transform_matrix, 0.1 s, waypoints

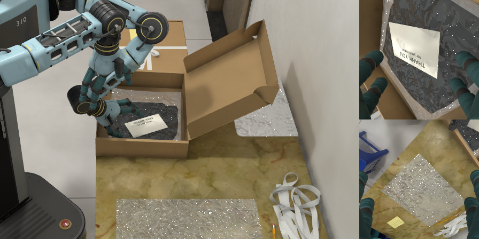R 406 72 424, 0 0 -100, 0 100 0, 112, tips 19 -66 131, 19 66 131, -19 66 131, -19 -66 131. L 293 284 72, 27 66 -70, -26 -65 -71, 82, tips 19 50 132, 19 -48 132, -19 -48 132, -19 48 132. Camera 1192 -725 1453, -40 58 -71, 76 64 9
right matrix: -1.000 0.000 -0.001 0.406 0.000 1.000 -0.002 0.072 0.001 -0.002 -1.000 0.424; gripper: 0.112; thumb: 0.019 -0.066 0.131; index: 0.019 0.066 0.131; middle: -0.019 0.066 0.131; ring: -0.019 -0.066 0.131
left matrix: 0.926 -0.264 0.270 0.293 -0.377 -0.648 0.661 0.284 0.001 -0.715 -0.700 0.072; gripper: 0.082; thumb: 0.019 0.050 0.132; index: 0.019 -0.048 0.132; middle: -0.019 -0.048 0.132; ring: -0.019 0.048 0.132

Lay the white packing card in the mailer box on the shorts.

right matrix: -1.000 0.000 0.000 0.406 0.000 1.000 -0.001 0.072 0.000 -0.001 -1.000 0.424
left matrix: 0.927 -0.263 0.269 0.299 -0.376 -0.648 0.663 0.287 0.000 -0.715 -0.699 0.134; gripper: 0.112; thumb: 0.019 0.070 0.130; index: 0.019 -0.066 0.131; middle: -0.019 -0.066 0.131; ring: -0.019 0.066 0.131
